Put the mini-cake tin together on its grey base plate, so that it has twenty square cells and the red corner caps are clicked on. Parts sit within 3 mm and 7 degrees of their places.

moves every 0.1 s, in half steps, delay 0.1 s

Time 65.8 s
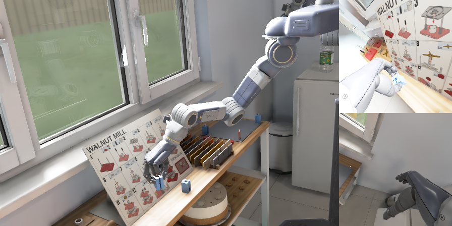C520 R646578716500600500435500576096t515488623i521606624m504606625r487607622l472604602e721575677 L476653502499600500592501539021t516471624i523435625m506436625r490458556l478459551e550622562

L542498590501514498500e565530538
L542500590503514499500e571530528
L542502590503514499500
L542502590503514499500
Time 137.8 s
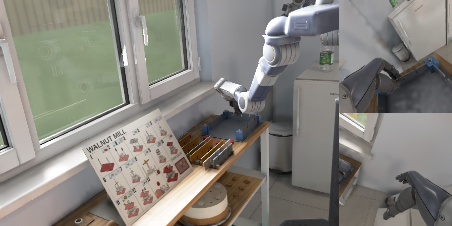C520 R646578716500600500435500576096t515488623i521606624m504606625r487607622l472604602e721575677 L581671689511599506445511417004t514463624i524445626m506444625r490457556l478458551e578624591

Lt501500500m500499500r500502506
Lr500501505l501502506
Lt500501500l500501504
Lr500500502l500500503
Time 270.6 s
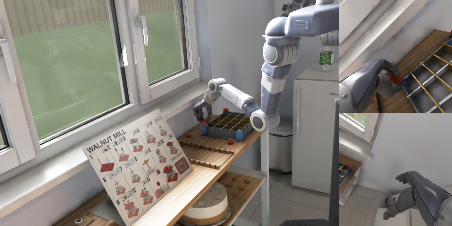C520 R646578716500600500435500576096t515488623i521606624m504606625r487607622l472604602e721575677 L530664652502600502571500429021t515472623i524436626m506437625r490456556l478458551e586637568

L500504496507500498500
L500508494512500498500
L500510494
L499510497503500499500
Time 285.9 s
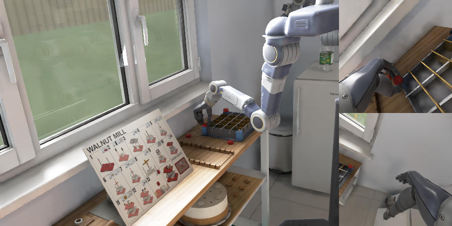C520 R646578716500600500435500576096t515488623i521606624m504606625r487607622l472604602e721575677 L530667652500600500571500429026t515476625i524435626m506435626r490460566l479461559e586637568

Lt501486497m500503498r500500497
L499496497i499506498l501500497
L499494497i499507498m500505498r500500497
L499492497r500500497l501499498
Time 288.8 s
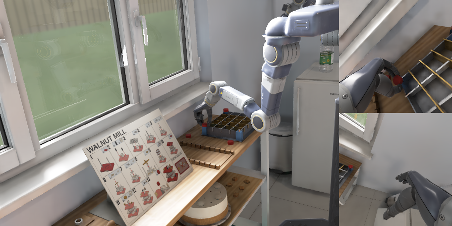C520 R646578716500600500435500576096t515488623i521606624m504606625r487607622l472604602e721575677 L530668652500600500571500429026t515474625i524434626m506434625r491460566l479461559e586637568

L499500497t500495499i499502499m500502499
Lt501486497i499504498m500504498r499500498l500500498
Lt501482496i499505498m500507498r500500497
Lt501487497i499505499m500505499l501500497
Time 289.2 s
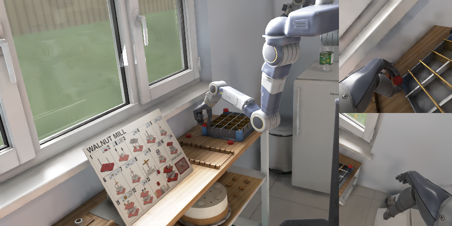C520 R646578716500600500435500576096t515488623i521606624m504606625r487607622l472604602e721575677 L530668652500600500571500429024t515474624i523435625m506435625r490460566l479461559e586637568

L499498497m500506498r500500497
Lt501488497i499506498r500500497l501499498
Lt501487497l500500498
Lm499506498r500500497l500500498
Lt500486496l500500498
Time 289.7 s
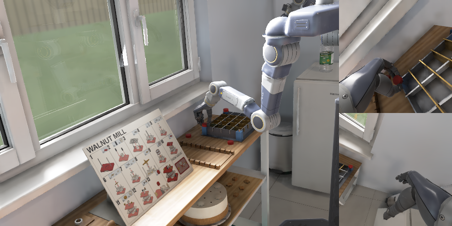C520 R646578716500600500435500576096t515488623i521606624m504606625r487607622l472604602e721575677 L530668652500600500571500429023t515473624i523435625m507436625r490460561l479460555e586637568

L499494497i499506498r500499497l500499498
L499490497i499507498l500499498
L499490497t501485496m500507497l500499498
Lt501483495i499509498m500508497r499499498
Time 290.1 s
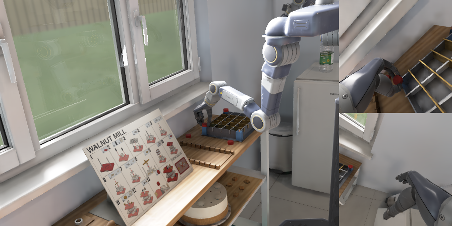C520 R646578716500600500435500576096t515488623i521606624m504606625r487607622l472604602e721575677 L530668652500600499571499429023t515473624i523435625m506435625r491459558l479459552e586637568

Ll500499499
Lr499499499
Lt500487496i499506498m500506497
Lt500496499i500502499m500502499
Lt500501500i500499500m500499500l500501500
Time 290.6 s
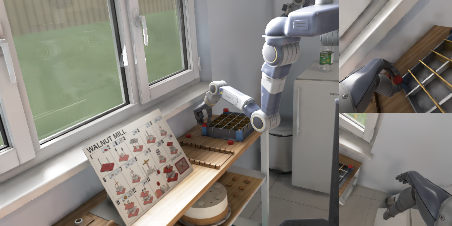C520 R646578716500600500435500576096t515488623i521606624m504606625r487607622l472604602e721575677 L530667652500600500571499429023t516473624i524435625m506435625r490458556l478458551e586637568

Lt500502500i500498500m500498500
Lt500502500i500496500m500496500
Lt500503500i500495500m500495500
Lt500504500i500495500m500495500r501501504l501502502
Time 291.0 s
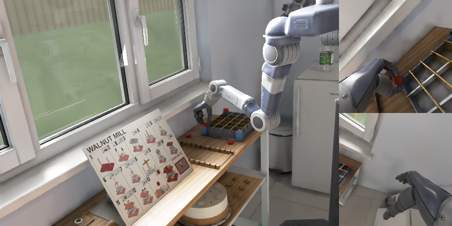C520 R646578716500600500435500576096t515488623i521606624m504606625r487607622l472604602e721575677 L530666652500600500571500429029t516476624i524432625m506432625r490458556l478459551e586637568

Lt500503500l501501505
Lt500501500m500498500r500501507l501501504
hold
Lr500501504l500500502
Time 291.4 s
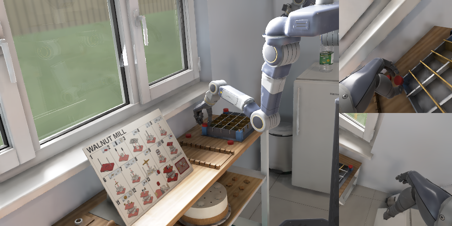C520 R646578716500600500435500576096t515488623i521606624m504606625r487607622l472604602e721575677 L530667652500600500571500429036t515479624i524428625m506428625r490459562l479461555e586637568

Lr500500502
Lr500500502l500500502
hold
Ll500500502
L501496498r500500501
L501486498
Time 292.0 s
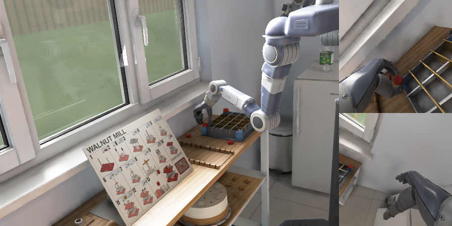C520 R646578716500600500435500576096t515488623i521606624m504606625r487607622l472604602e721575677 L530667652500600500571500429036t515479624i524428625m506428625r490460566l478461558e586637568

L501476498l501500501
L502464494
L507458488500498500500t500501500i500499500m500499500
L521468468500496500500
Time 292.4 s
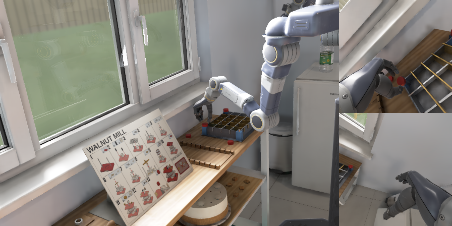C520 R646578716500600500435500576096t515488623i521606624m504606625r487607622l472604602e721575677 L531660651500600500571500429036t515479624i524428625m506428625r490460566l479461559e586637569

L538486448500492500500
L550496432500490500500
L559498420500490500500
L561500415500488500500
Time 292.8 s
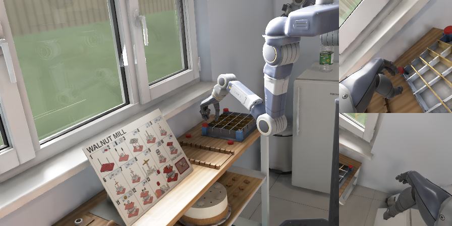C520 R646578716500600500435500576096t515488623i521606624m504606625r487607622l472604602e721575677 L540657639500600500575500434038t515479624i524427625m506427625r490460566l479461559e591639561

L561500416500488500500
L559502422499488497500
L550504432499490497500
L534512451498494499500
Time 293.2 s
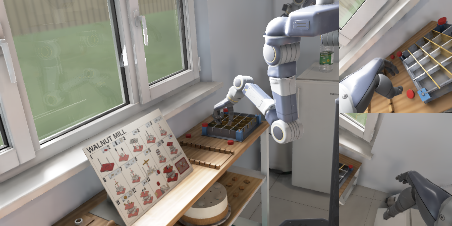C520 R646578716500600500435500576096t515488623i521606624m504606625r487607622l472604602e721575677 L553657622500600500581500441038t515479624i524427625m506427625r490460566l479461559e600640542

L520522471
L509534488500498500500
L502546494
L499550497
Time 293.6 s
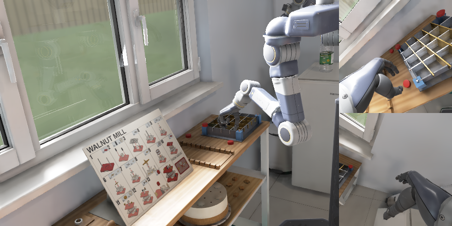C520 R646578716500600500435500576096t515488623i521606624m504606625r487607622l472604602e721575677 L557663617500600500582500443038t515480624i524427625m506427625r490460566l479461559e603638532

L499544497
L499532497
L501520498
L501510498
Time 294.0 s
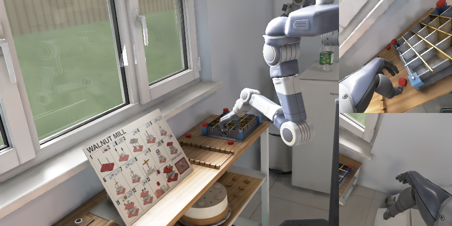C520 R646578716500600500435500576096t515488623i521606624m504606625r487607622l472604602e721575677 L557672617500600500582500443038t515480624i524427625m506427625r490460566l479461559e605637529

hold
hold
hold
L499504497
L499508497
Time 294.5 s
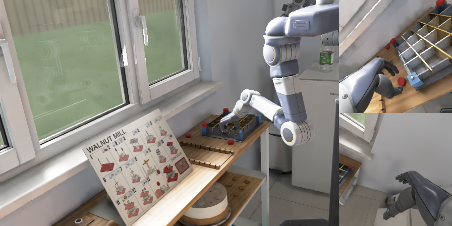C520 R646578716500600500435500576096t515488623i521606624m504606625r487607622l472604602e721575677 L557673617500600500582500443038t515480624i524427625m506427625r490460566l479461559e605637528

L499514497
L501518498
L501520498
L501520498
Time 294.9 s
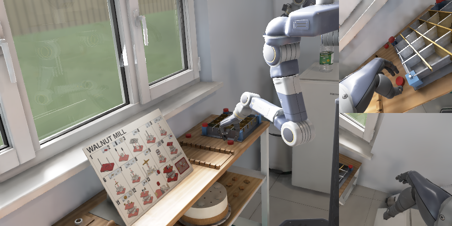C520 R646578716500600500435500576096t515488623i521606624m504606625r487607622l472604602e721575677 L557677617500600500582500443038t515480624i524427625m506427625r490460566l479461559e605636528

L500516496
L500510496
hold
hold
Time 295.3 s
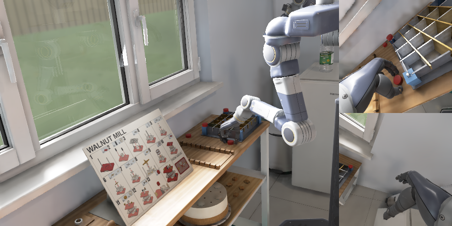C520 R646578716500600500435500576096t515488623i521606624m504606625r487607622l472604602e721575677 L557680617500600500582500443038t515480624i524427625m506427625r490460566l479461559e605636527

Lt500495500i500505500m500505500
hold
Lt500495500i500505500m500505500
Lt500495500i500505500m500505500
Li500505500m500505500
